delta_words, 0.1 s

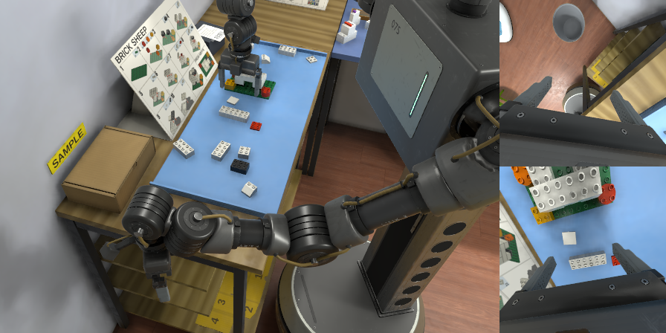R -6 837 1088, 0 100 0, 94 0 -33, 106. L -158 815 430, 0 100 0, -18 0 98, 110. Base. Camera 927, 2 75 67, 100 -3 0

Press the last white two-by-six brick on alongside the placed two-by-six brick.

R left 13 down 17 near 39 cw 1 L right 0 tipaway 0
